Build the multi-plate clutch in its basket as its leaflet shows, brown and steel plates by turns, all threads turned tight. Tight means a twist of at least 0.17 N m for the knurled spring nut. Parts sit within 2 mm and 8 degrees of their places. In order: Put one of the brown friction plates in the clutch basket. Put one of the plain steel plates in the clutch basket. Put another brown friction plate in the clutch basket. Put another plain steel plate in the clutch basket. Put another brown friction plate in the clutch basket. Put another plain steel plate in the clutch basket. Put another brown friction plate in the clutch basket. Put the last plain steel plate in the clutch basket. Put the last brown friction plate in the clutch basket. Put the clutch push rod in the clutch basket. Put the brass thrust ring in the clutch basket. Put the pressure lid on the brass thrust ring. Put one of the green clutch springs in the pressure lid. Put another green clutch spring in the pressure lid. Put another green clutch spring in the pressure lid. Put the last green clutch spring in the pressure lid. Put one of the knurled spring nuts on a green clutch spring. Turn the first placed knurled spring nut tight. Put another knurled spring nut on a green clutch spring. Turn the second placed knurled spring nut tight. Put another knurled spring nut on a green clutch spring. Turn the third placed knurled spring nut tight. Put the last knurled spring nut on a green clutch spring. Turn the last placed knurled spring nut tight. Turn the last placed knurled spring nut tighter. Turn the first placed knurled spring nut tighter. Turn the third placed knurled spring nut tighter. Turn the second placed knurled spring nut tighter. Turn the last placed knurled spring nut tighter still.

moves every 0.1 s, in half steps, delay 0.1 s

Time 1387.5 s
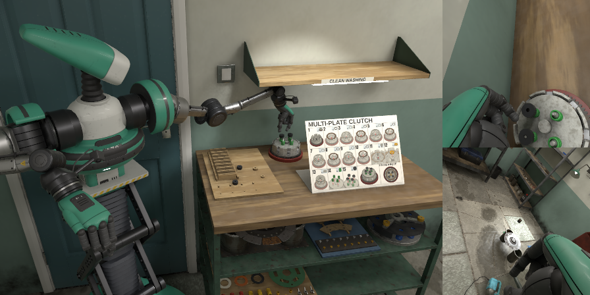C527 R433630388511599492579486440004t515532625i516561626m507543574r490540566l479539559e323595406 L575667634484598487426479436025t515481624i515425625m507457574r490459564l478460557e489628590

L500502500l501500502
L499508497r500501501
L499516497r500501501l500500501
L507518497499500497500
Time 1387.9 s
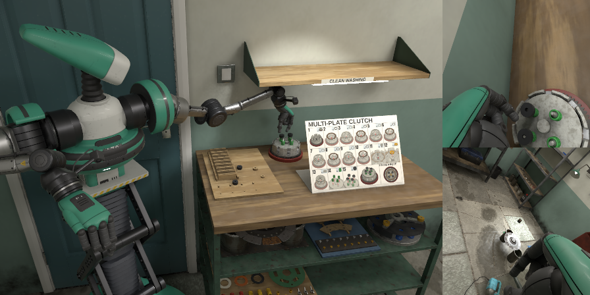C527 R433630388511599492579486440004t515532625i516561626m507543574r490540566l479539559e323595406 L575668634484598487426479436026t515481624i515425625m506457574r490459566l479460559e489629590

L514516497
L519510500500502500500
L522506502
L524504498i501496501
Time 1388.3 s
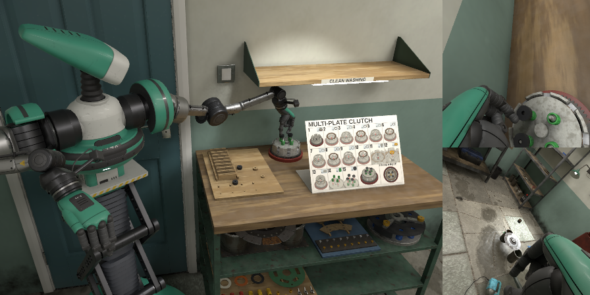C527 R432629388511599492579486440004t515532625i516561626m507543574r490540566l479539559e323595406 L577670635484598487425479437024t515481624i514428624m506457574r490460566l478461559e490627590

L526504492
L523504486498500499500i502498501
L515500483
L508498479i501503501
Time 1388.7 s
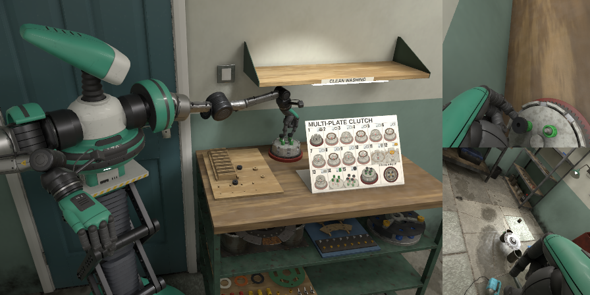C527 R433630388511599492579486440004t515532625i516561626m507543574r490540566l479539559e323595406 L582671633484598487426479437028t515481624i515421626m506457574r490460566l478461559e495620587

L503498479i500504500
L496500479
L490498482i500505499
L490492485
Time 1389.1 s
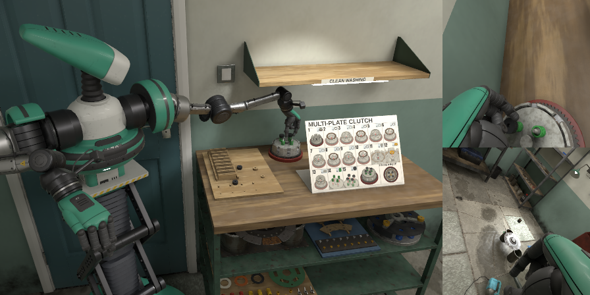C527 R432630388511599492579486440004t515532625i516561626m507543574r490540566l479539559e323595406 L582671628484598487425479437026t515481624i516424626m506457574r490460566l478461559e494624587

L496484488
L499482497
L496482511i499499500
L481488528
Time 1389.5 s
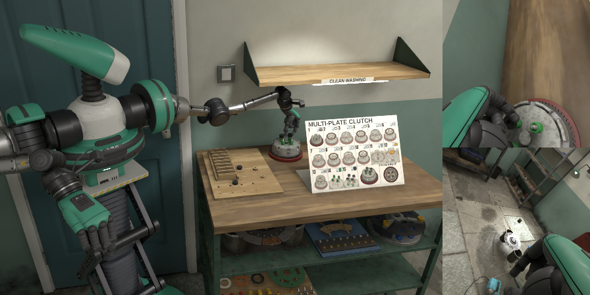C527 R433630388511599492579486440004t515532625i516561626m507543574r490540566l479539559e323595406 L581668627484598487425479437025t515481624i515426625m506457574r490460566l478461559e492627587

L469498540i500499500
L470510534
L480516518
L495518504
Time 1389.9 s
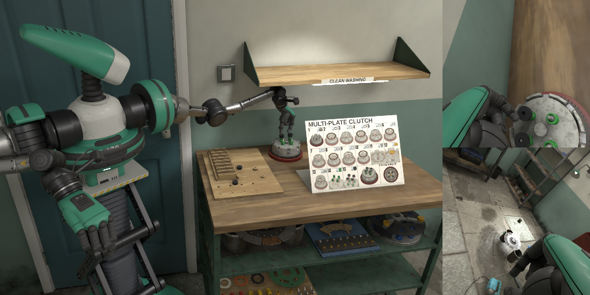C527 R433630388511599492579486440004t515532625i516561626m507543574r490540566l479539559e323595406 L576668634485598486425479437026t515481624i515425625m506457574r490460566l478461559e490628590

L508514498
L519508500
L522506502
L527504498i500495501
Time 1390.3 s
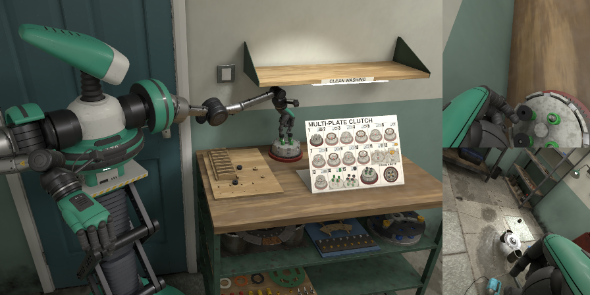C527 R432630388511599492579486440004t515532625i516561626m507543574r490540566l479539559e323595406 L577670635484598487426479436024t515481624i515429625m506457574r490460566l478461559e490627589

L526504492i501495501
L520504486
L516500481i502501500
L511498478
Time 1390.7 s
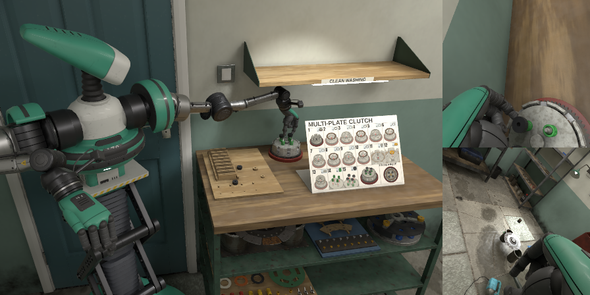C527 R433630388511599492579486440004t515532625i516561626m507543574r490540566l479539559e323595406 L582671633484598487426479437028t515481624i515420626m506457574r490460566l478461559e495621587

L503498479i501504500
L496500479
L490498482i500503500
L492492486i499503500
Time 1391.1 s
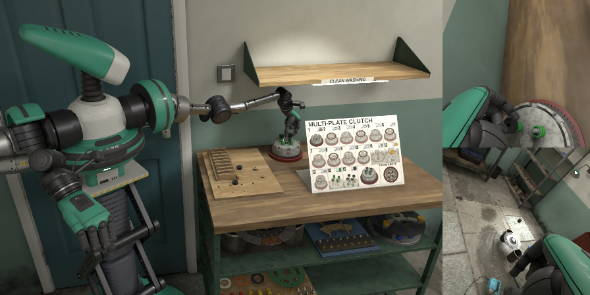C527 R432630388511599492579486440004t515532625i516561626m507543574r490540566l479539559e323595406 L583671629484598487425479437027t515481624i516423626m506457574r490460566l478461559e494624586

L496484488
L499480497
L494482510i500499500
L481488528
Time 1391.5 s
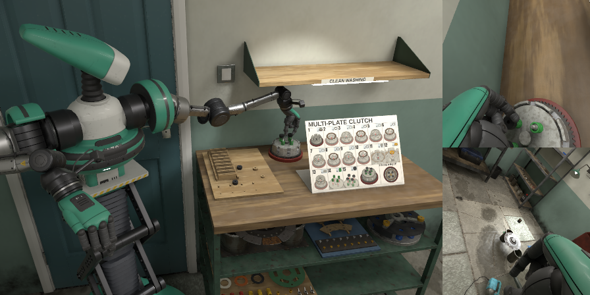C527 R433630388511599492579486440004t515532625i516561626m507543574r490540566l479539559e323595406 L581668627485598487425479437025t515482624i515426626m506457574r490460566l478461559e492627587

L470498538
L470510534
L479516520
L494518506
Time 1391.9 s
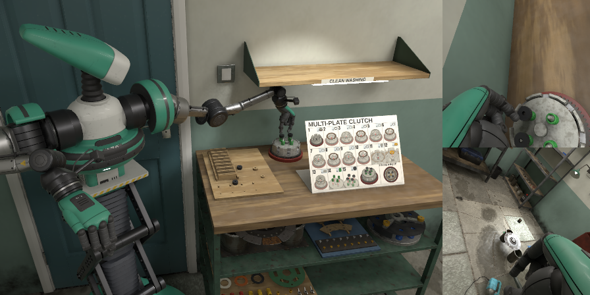C527 R433630388511599492579486440004t515532625i516561626m507543574r490540566l479539559e323595406 L576668634485598486425479437026t515481624i515425626m506457574r490460566l478461559e490628589

L509514496
L520508498
L522504502i500499500
L524502498
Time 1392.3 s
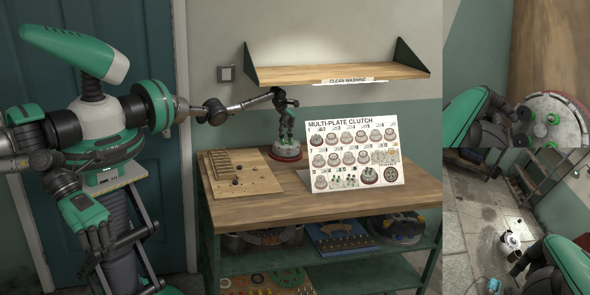C527 R432630388511599492579486440004t515532625i516561626m507543574r490540566l479539559e323595406 L577671635484598486426479436025t515481624i514426625m506457574r490460566l478461559e490628589

L524500491
L520498486
L516498481i502502500
L511498478i502504499
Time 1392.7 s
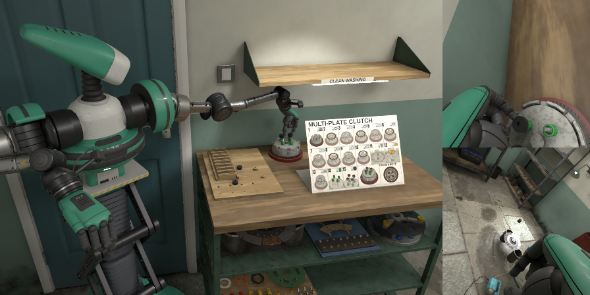C527 R433630388511599492579486440004t515532625i516561626m507543574r490540566l479539559e323595406 L582671633484598487426479437028t515481624i514421626m506457574r490460566l478461559e495621587

L504500477i502505499
L497500477i501506499e486524508
L490498482
L490490485i500504500
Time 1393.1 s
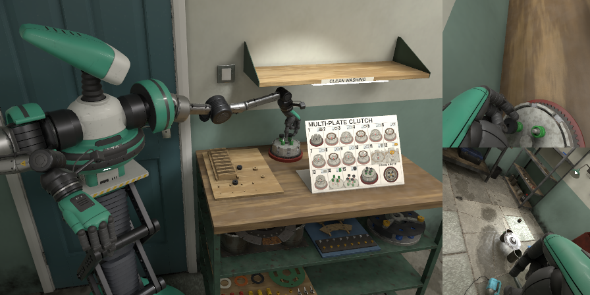C527 R433630388511599492579486440004t515532625i516561626m507543574r490540566l479539559e323595406 L582671628484598487425479437026t515481624i516425625m506457574r490460566l478461559e494624587

L497486486
L499482497i499501501
L496484511i499498500
L483488529i499498500
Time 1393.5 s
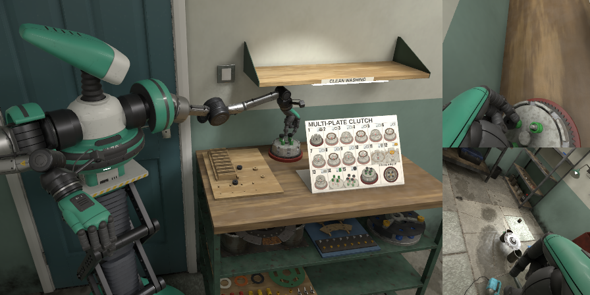C527 R433630388511599492579486440004t515532625i516561626m507543574r490540566l479539559e323594406 L581668627485598487425479437025t515481624i515427625m506457574r490460566l478461559e492626588

L469496540
L469508533
L477518519
L495518504
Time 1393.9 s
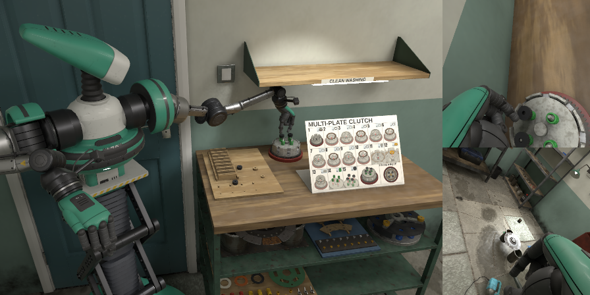C527 R432630388511599492579486440004t515532625i516561626m507543574r490540566l479539559e323594406 L576668634485598486425479437026t515481624i515425625m506457574r490460566l478461559e489628590

L511514497
L520508498
L521504503
L524502498i501497501
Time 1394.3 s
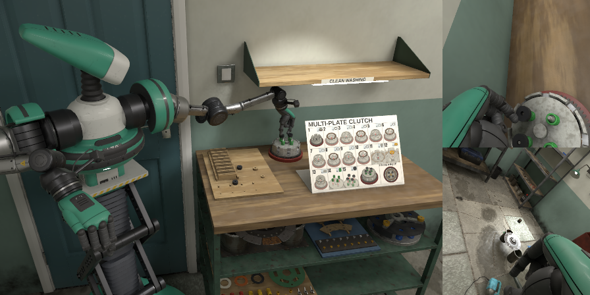C527 R432630388511599492579486440004t515532625i516561626m507543574r490540566l479539559e323594406 L577671634484598487426479437025t515481624i514427625m506457574r490460566l478461559e490627590

L526500492
L522500487i502499500
L515500483i502502500
L509498477i502504500
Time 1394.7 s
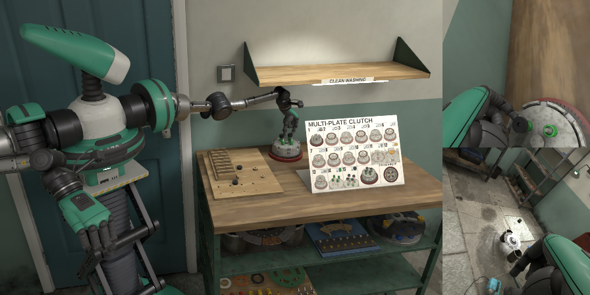C527 R433630388511599492579486440004t515532625i516561626m507543574r490540566l479539559e323594406 L582671633484598487426479437028t515481624i515421626m506457574r490460566l478461559e495620587

L504498477
L496500479i500504500
L490498482i500504499
L490492485
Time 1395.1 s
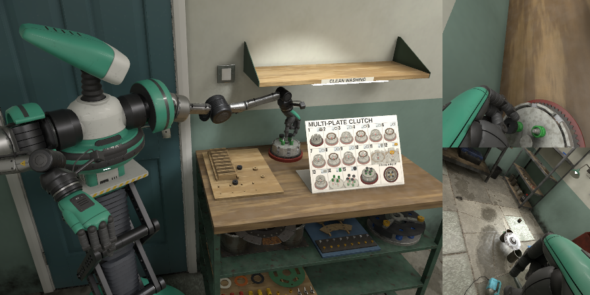C527 R433630388511599492579486440004t515532625i516561626m507543574r490540566l479539559e323594406 L582671628484598487425479437026t515481624i516424626m506457574r490460566l478461559e494623587

L496484488i499502500
L499482497
L496484511i499499500
L476490532
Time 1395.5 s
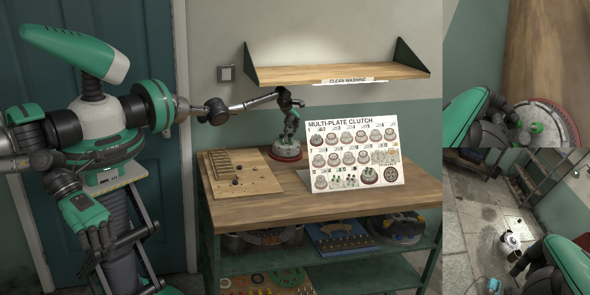C527 R433630388511599492579486440004t515532625i516561626m507543574r490540566l479539559e323594406 L581668627484598487425479437025t515481624i515426626m506457574r490460566l478461559e492627588

L460496548i500499500
L466498538
hold
hold
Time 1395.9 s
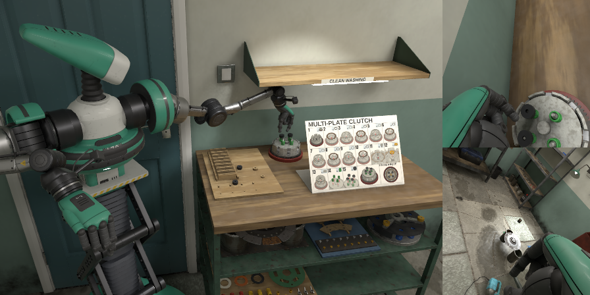C527 R432630388511599492579486440004t515532625i516561626m507543574r490540566l479539559e323594406 L575667635485598486425479437026t515481624i515425625m506457574r490460566l478461559e489628590

hold
hold
hold
L497510501
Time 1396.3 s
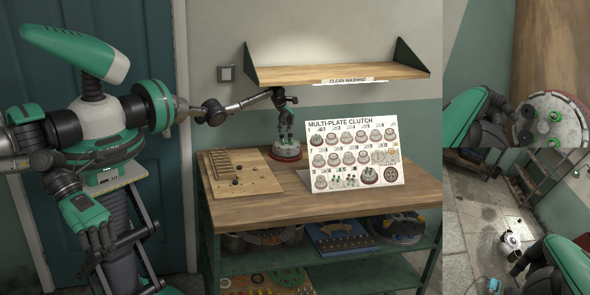C527 R433630388511599492579486440004t515532625i516561626m507543574r490540566l479539559e323594406 L575667634484598486425479437026t515481624i515425625m506457574r490460566l478461559e489629590

L498518499
L505520496
L515514495
L520508498
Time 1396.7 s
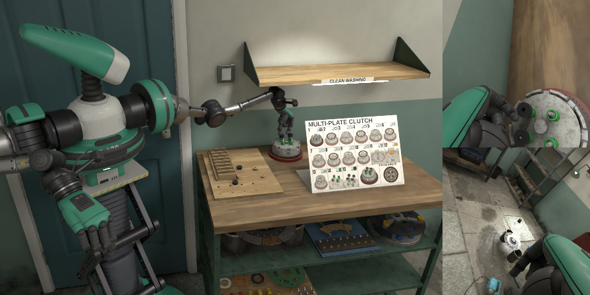C527 R433630388511599492579486440004t515532625i516561626m507543574r490540566l479539559e323594406 L576670634484598487425479437025t515481624i515425625m506457574r490460566l478461559e489629590

L522504502500500500500
L526504499i501497500
L525502494500500500500i501497500
L522502487
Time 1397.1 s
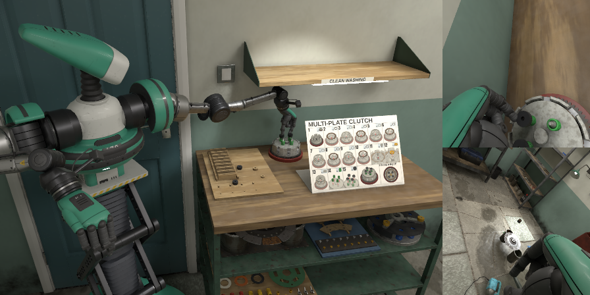C527 R432629388511599492579486440004t515532625i516561626m507543574r490540566l479539559e323594406 L580671635484598487426479436027t515481624i514423625m506457574r490460566l478461559e493623588

L515500483
L508498479i502503500
L504498477i501504500
L497500477
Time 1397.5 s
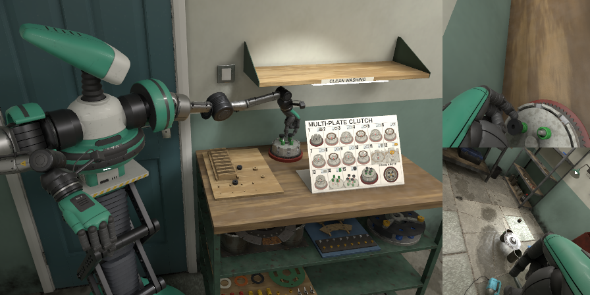C527 R433630388511599492579486440004t515532625i516561626m507543574r490540566l479539559e323594406 L583671631484598487426479436028t515481624i515421625m506457574r490460566l478461559e495620586

L490498482i500505500
L489492487i500502500
L496484488
L499480497i499501500
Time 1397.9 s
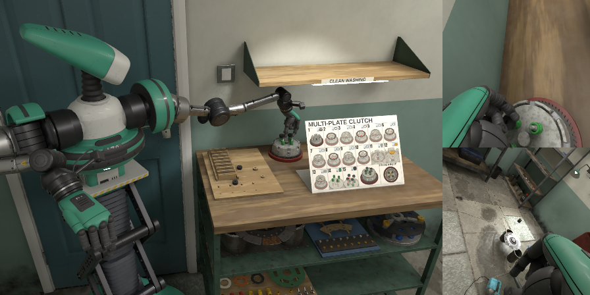C527 R433630388511599492579486440004t515532625i516561626m507543574r490540566l479539559e323594406 L582670627484598487426479436026t515481624i516425625m506457574r490460566l478461559e492627587

L496482511
L481488528i499499500e491494518
L470498538
L470508534
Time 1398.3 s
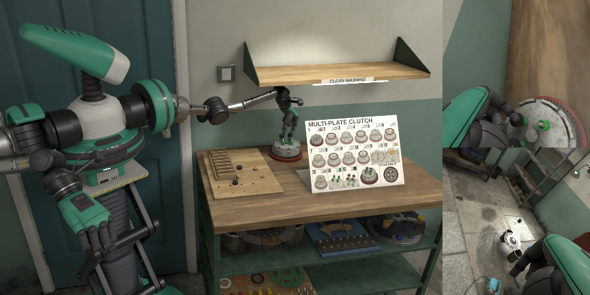C527 R433630388511599492579486440004t515532625i516561626m507543574r490540566l479539559e323594406 L579667631484598487426479436026t515481624i515425625m506457574r490460566l478461559e491626589

L479516520
L494518506
L509516496
L518510497
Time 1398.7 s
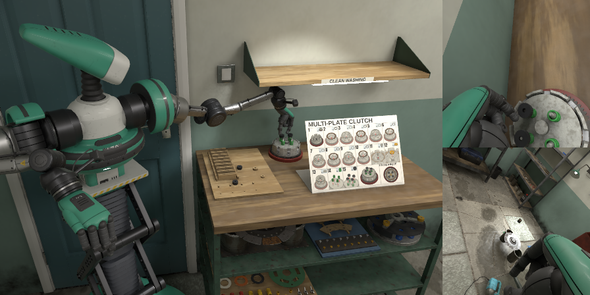C527 R432630388511599492579486440004t515532625i516561626m507543574r490540566l479539559e323594406 L576671634484598487426479437026t515481624i515425625m506457574r490460566l478461559e488629591

L522502502
L524500498i501499500
L523498493i502500500
L520498486
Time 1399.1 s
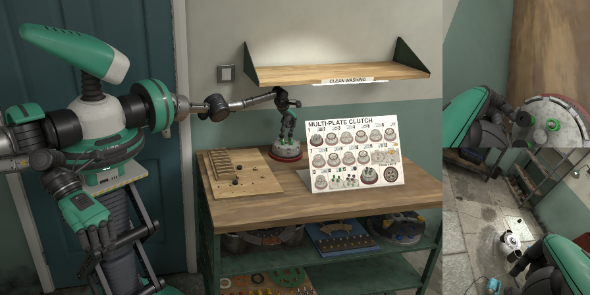C527 R432629388511599492579486440004t515532625i516561626m507543574r490540566l479539559e323594406 L580671634484598487426479436027t515481624i514423625m506457574r490460566l478461559e493623589

L516498484
L511498478i502505500
L504498477
L497500477i500505500
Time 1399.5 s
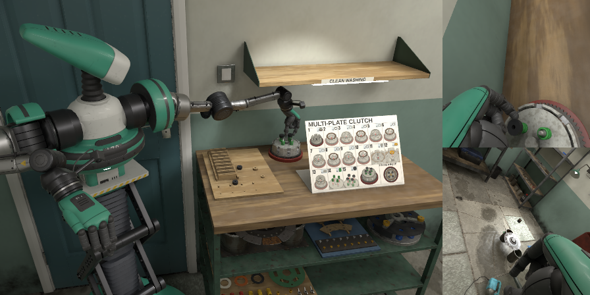C527 R433630388511599492579486440004t515532625i516561626m507543574r490540566l479539559e323594406 L583671631484598487426479436027t515481624i516422625m506457574r490460566l478461559e495620587

L491498480i500505500
L490492485
L496484488i499500500
L499480497i499499500
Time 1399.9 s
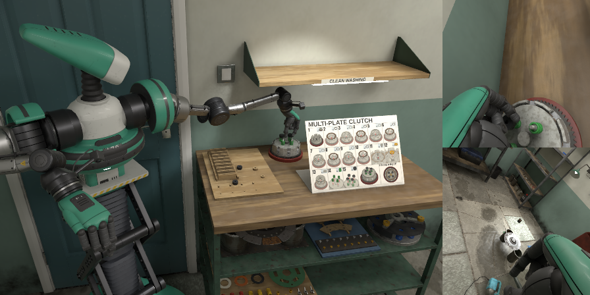C527 R433630388511599492579486440004t515532625i516561626m507543574r490540566l479539559e323594406 L582670627484598487426479436025t515481624i516427626m506457574r490460566l478461559e492626588

L496484511i499498500
L483490529
L469496540
L469508533
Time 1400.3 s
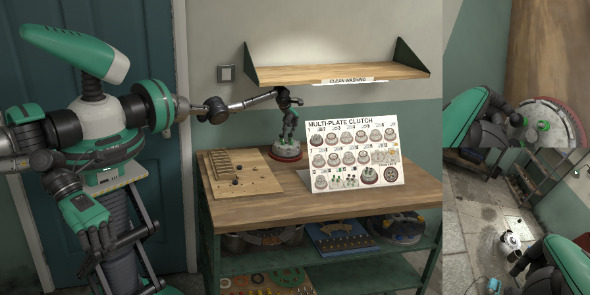C527 R433630388511599492579486440004t515532625i516561626m507543574r490540566l479539559e323594406 L580668629484598487426479436025t515481624i515425626m506457574r490460566l478461559e491626589

L477516519
L495518504
L511516497
L520508498
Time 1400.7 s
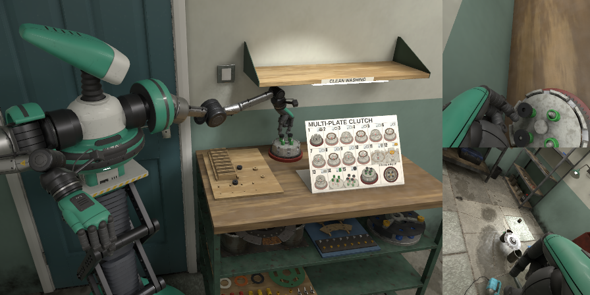C527 R432630388511599492579486440004t515532625i516561626m507543574r490540566l479539559e323594406 L576671634484598487426479437026t515481624i515425625m506457574r490460566l478461559e488629590

L521504503
L523504500i501498500
L523502493i501497500
L520500486
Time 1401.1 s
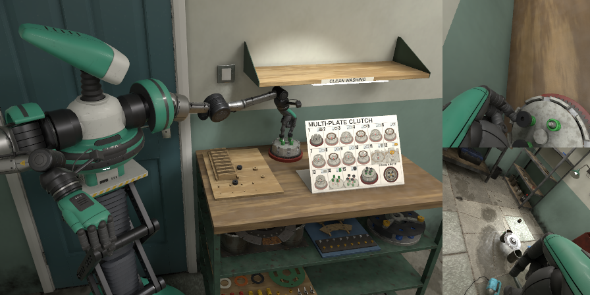C527 R432629388511599492579486440004t515532625i516561626m507543574r490540566l479539559e323594406 L580671635484598487426479436027t515481624i514423625m506457574r490460566l478461559e493622589

L515498483i502502500
L510498480i502504500
L504498477i501505500
L497500477
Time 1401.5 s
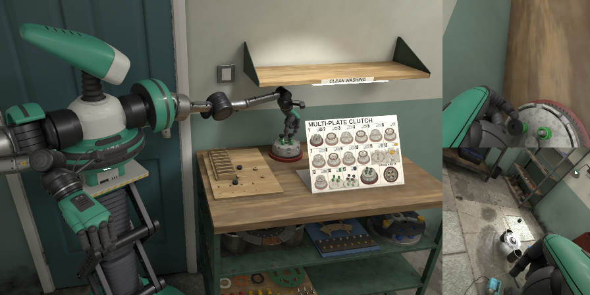C527 R433630388511599492579486440004t515532625i516561626m507543574r490540566l479539559e323594406 L583671631484598487426479436027t515481624i516422625m506457574r490460566l478461559e495620586

L490498482i500505500
L490492485
L496486488i499503500
L499480497i499501500
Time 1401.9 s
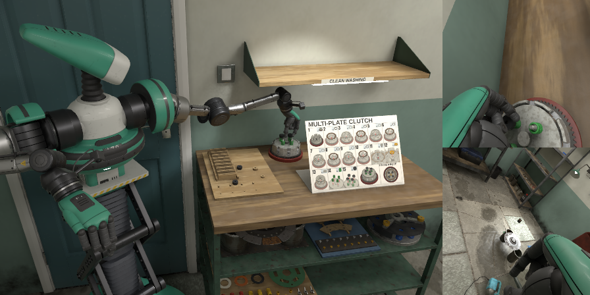C527 R433630388511599492579486440004t515532625i516561626m507543574r490540566l479539559e323594406 L582670627484598487426479436025t515481624i516426626m506457574r490460566l478461559e492626588

L496482511i499499500
L481488528i499498500
L469498540i500498500
L469508533e480514518
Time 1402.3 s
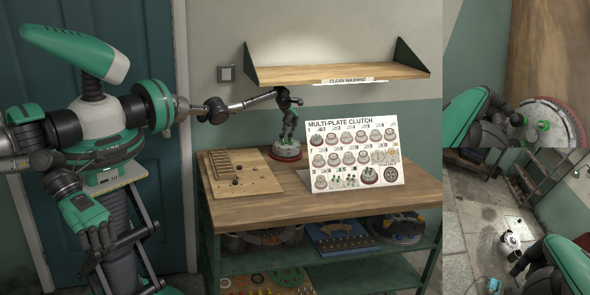C527 R433630388511599492579486440004t515532625i516561626m507543574r490540566l479539559e323594406 L579667631484598487426479436026t515481624i515425626m506457574r490460566l478461559e491626589

L480516518
L495518504
L508516498
L519510500
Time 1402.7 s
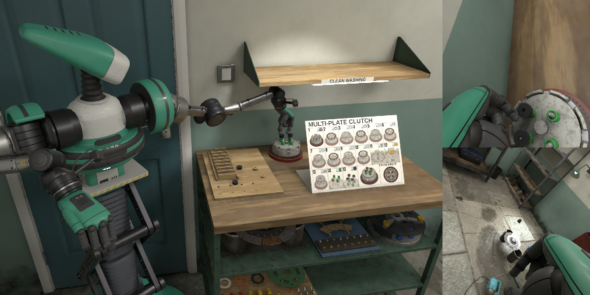C527 R432630388511599492579486440004t515532625i516561626m507543574r490540566l479539559e323594406 L576671634484598487426479436026t515481624i515425625m506457574r490460566l478461559e488628591

L522504502
L524502498
L526502492i501497500
L522502487
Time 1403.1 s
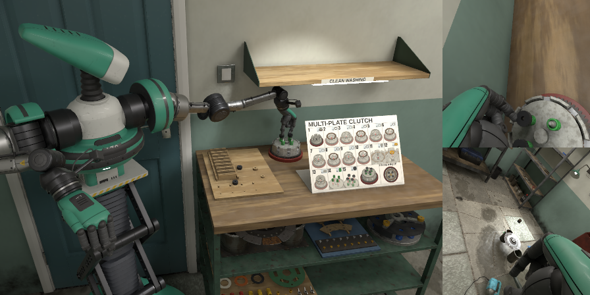C527 R432629388511599492579486440004t515532625i516561626m507543574r490540566l479539559e323594406 L580671635484598487426479436027t515481624i514423625m506457574r490460566l478461559e492623589

L515500483
L508498479i501504500
L503498479i501504500
L497500477i501505500
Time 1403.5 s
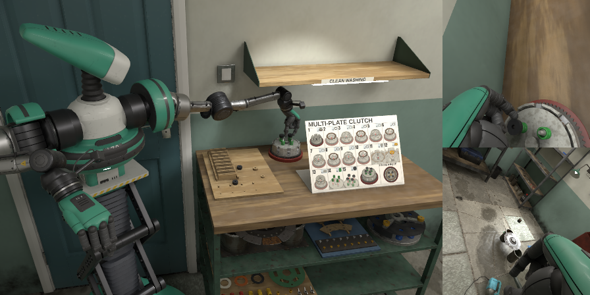C527 R433630388511599492579486440004t515532625i516561626m507543574r490540566l479539559e323594406 L583671631484598487426479436028t515481624i515421625m506457574r490460566l478461559e495620587

L491498480i500505500
L490492485i500504500
L496484488
L498480499i499501500
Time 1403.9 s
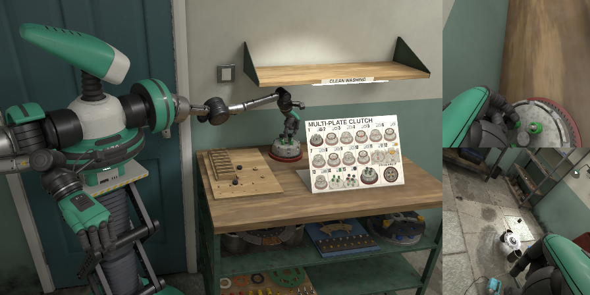C527 R433630388511599492579486440004t515532625i516561626m507543574r490540566l479539559e323594406 L581670627484598487426479436025t515481624i516426626m506457574r490460566l478461559e492626588

L496482511i499499500
L476490532i499498500
L460496548i500498500
L466500538
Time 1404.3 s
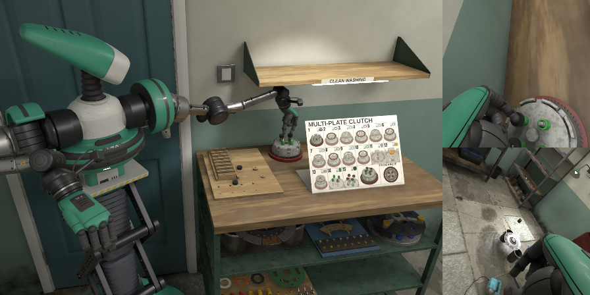C527 R433630388511599492579486440004t515532625i516561626m507543574r490540566l479539559e323594406 L578668631484598487426479436025t515481624i515425626m506457574r490460566l478461559e491626589

hold
hold
hold
hold
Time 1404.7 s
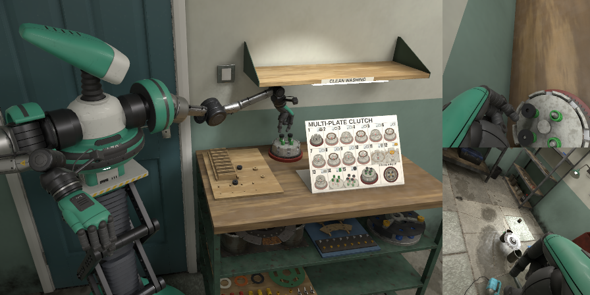C527 R433630388511599492579486440004t515532625i516561626m507543574r490540566l479539559e323594406 L575668634484598487426479437026t515481624i515425626m506457574r490460566l478461559e488628591

hold
L497508501
L498514499
L505518496
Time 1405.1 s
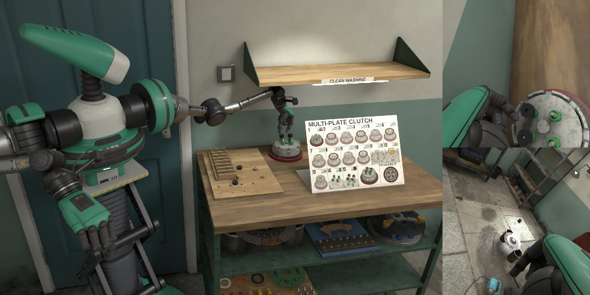C527 R433630388511599492579486440004t515532625i516561626m507543574r490540566l479539559e323594406 L575669634484598487426479436026t515481624i515425626m506457574r490460566l479461559e488628591

L514514497
L519508500
L522504502
L524500498498500499500
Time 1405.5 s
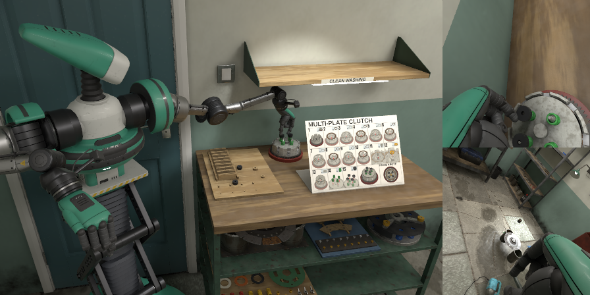C527 R432630388511599492579486440004t515532625i516561626m507543574r490540566l479539559e323594406 L577671634484598487426479436026t515481624i514425625m506457574r490460566l478461559e490626590

L523498493
L520498486
L516498484
L511498478i502504500
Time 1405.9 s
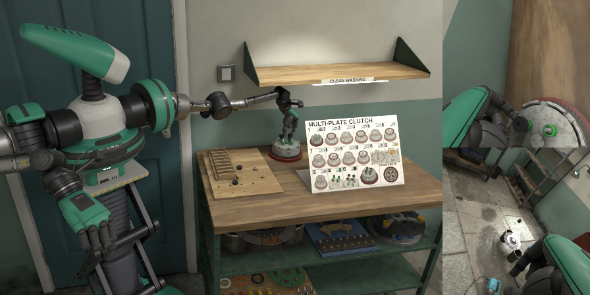C527 R433630388511599492579486440004t515532625i516561626m507543574r490540566l479539559e323594406 L582671633484598486426479436028t515481624i514421626m506457574r490460566l479461559e495620587

L504498477i502505499
L496500476i501506499
L490498482
L490492485i500504500e481524512
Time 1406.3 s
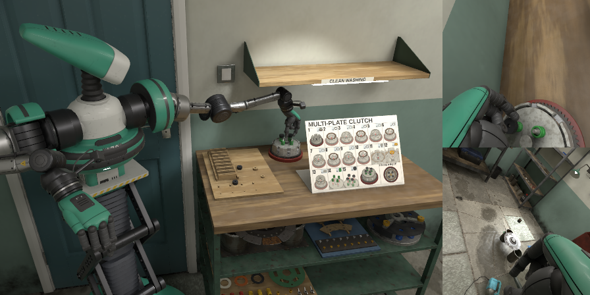C527 R433630388511599492579486440004t515532625i516561626m507543574r490540566l479539559e323594406 L582671628484598486426479436026t515481624i516425625m506457574r490460566l479461559e494623587

L497484489
L499482497i499500500
L496482511i499498500
L481488528i499497500
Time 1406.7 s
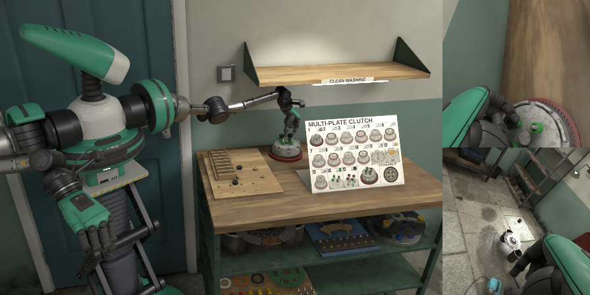C527 R433630388511599492579486440004t515532625i516561626m507543574r490540566l479539559e323594406 L581669627484598486426479436025t515481624i516428625m506457574r490460566l478461559e492625589

L470496538
L469510533
L477516519
L494518506
